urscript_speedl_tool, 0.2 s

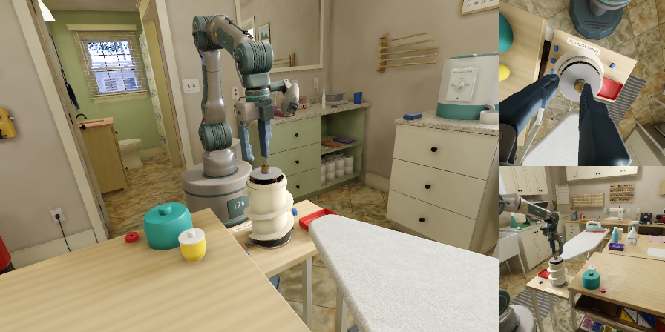R 21 206 666, 3 100 3, 86 -4 51, 39. Camera 481, -3 34 94, 100 9 0

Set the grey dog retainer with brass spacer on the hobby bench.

speedl(in_tool([-0.023, 0.063, 0.006, -0.04, -0.01, 0.14]), a=5)
rq_move(144)
